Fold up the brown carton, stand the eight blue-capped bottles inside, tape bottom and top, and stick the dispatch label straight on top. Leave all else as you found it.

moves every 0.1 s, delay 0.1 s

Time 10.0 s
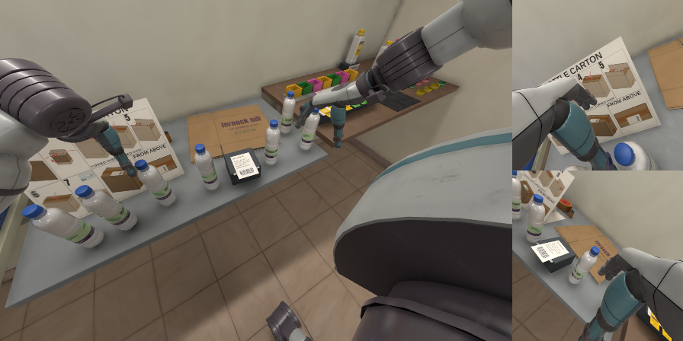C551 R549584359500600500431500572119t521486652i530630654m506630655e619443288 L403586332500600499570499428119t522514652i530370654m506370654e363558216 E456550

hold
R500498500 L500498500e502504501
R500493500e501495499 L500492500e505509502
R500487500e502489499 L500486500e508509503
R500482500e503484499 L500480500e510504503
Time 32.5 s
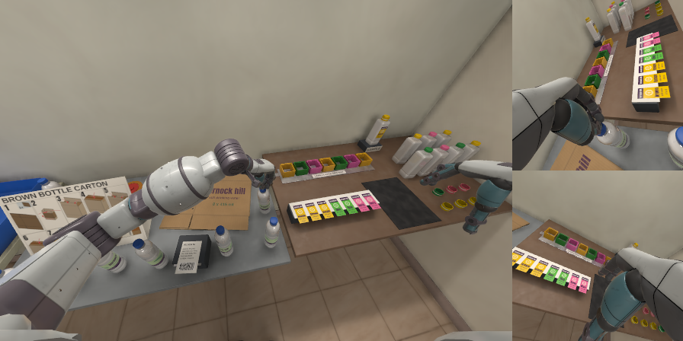C547 R626593312500600501500499600119t521486652i530630654m506630655e637455208 L505634356500600500431500427000t522435646i532424652m508421651e386612293 E500546

L482477491t502495498i500504499m500500501
L474476487500502500500t500518507i501495502m501495504
L480485491t500514506i501499502m501499503
Li501500502m501502502
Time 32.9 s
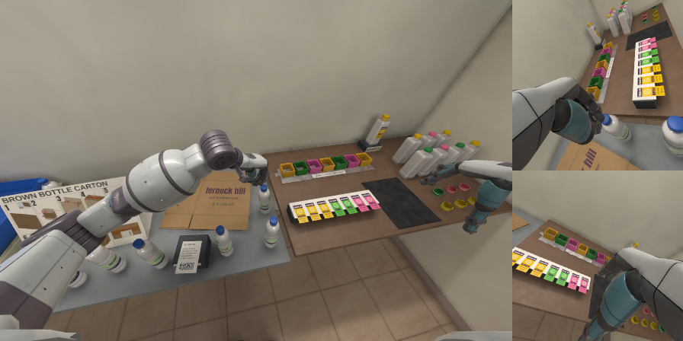C546 R626593312499600501500499600119t521486652i530630654m506630655e637455208 L497625353500600501430501429002t522443650i533422654m509419654e379607292 E500546

L501501500t500502501i500504500m500505500
Li500506500m500505500
Li500506500m500505500
Li500506500m500505500
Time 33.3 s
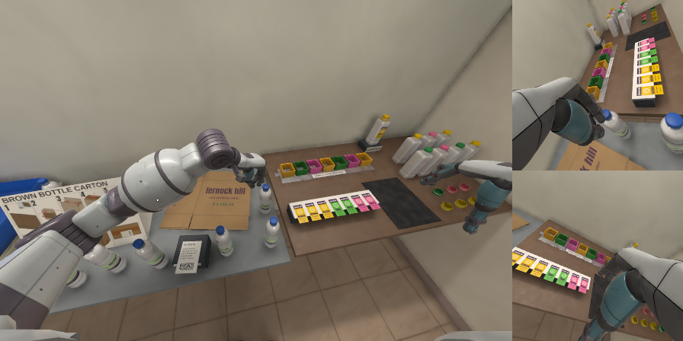C547 R626593312500600501500499600119t521486652i530630654m506630655e637455208 L496624352500600500430500429003t522449653i534426655m509425655e377606291 E500546

Li500506500m500506500
Li500506500m500506500
Li500505500m500506500
Lt500497499i499504499m500503499
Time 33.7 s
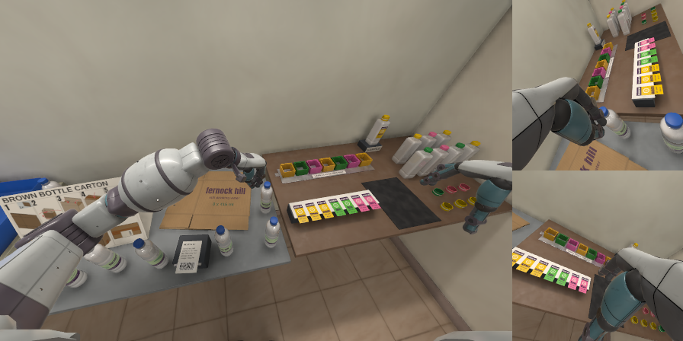C546 R626593312500600501500499600119t521486652i530630654m506630655e637455209 L496624352500600500430501429000t522449653i534433655m509432655e378606291 E500546

Lt501485494i498509496m499507496
Lt502477491i497512495m499510494
Lt502486495i498507497m499506497
Lt501494499i499503499m500502500
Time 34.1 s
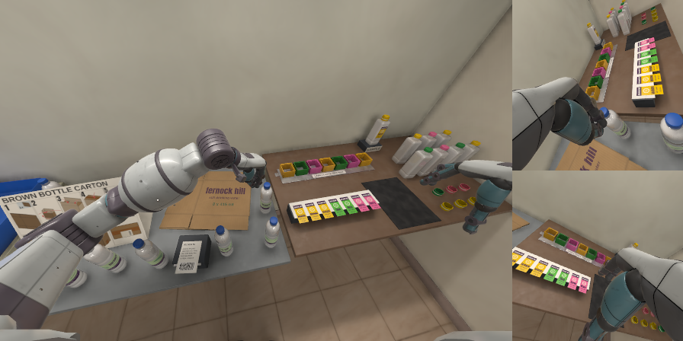C546 R626593312500600501500499600119t521486652i530630654m506630655e637455208 L496625352500600500430500429000t521445652i534436654m509435653e378606291 E500546

Lt500501500i500501500m500499501
Li500501500
hold
L501500501i500501500m500499500
L506501504t500508501i501492501m500492501
L512503509t500520502i501482501m500481502
L519504515500499500500t500525501i499477500m500479500
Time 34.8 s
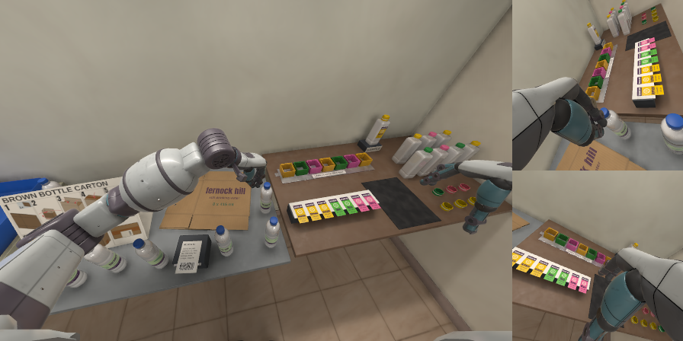C546 R626593312500600501500499600119t521486652i530630654m506630655e637455209 L497625353500600500430501429000t521449652i534434655m509432654e379606292 E500546

L523505518m500485499
L521504515500499501500i499491499
L515503511
L507501506
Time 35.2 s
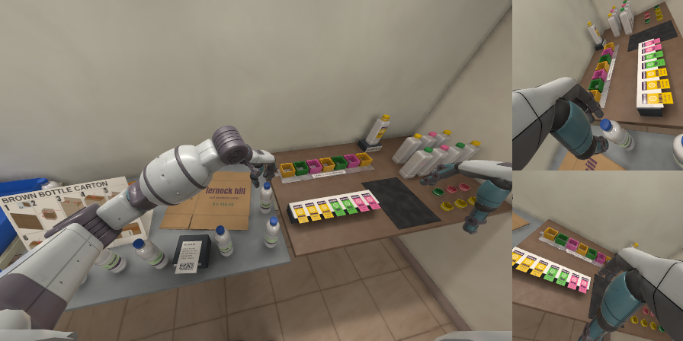C547 R626593312500600500500500600119t521486652i530630654m506630655e637455208 L506627359500600500430500428041t521473654i534411655m509411654e388608298 E500546

L502501502
L501500501500499499500
L502501501
L502501501
